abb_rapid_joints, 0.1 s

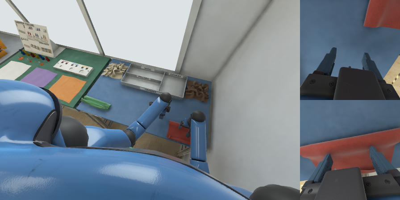R joints -9 -4 104 0 -100 10, 404 -166 40, 0 0 -100, -2 -100 0, 94. L joints -25 11 88 0 -99 -66, 466 34 51, 0 0 -100, -100 2 0, 66. Torso joints 766. Base. Camera 95 20 856, 49 15 -86, 29 -96 0
T_ROB_R: MoveAbsJ [-8.8,-4.4,104.2,0.0,-99.8,9.8], vmax, fine, tool0;
T_ROB_R: g_MoveTo 94.0;
T_ROB_L: MoveAbsJ [-25.1,11.2,87.8,0.0,-98.9,-66.0], vmax, fine, tool0;
T_ROB_L: g_MoveTo 65.6;
Set_torso [766.3];
Set_base [0.0,0.0,0.0];

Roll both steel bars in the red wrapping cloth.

T_ROB_R: MoveAbsJ [-8.8,-4.6,104.1,0.0,-99.2,9.9], vmax, fine, tool0;
Set_base [-0.1,0.0,0.0];
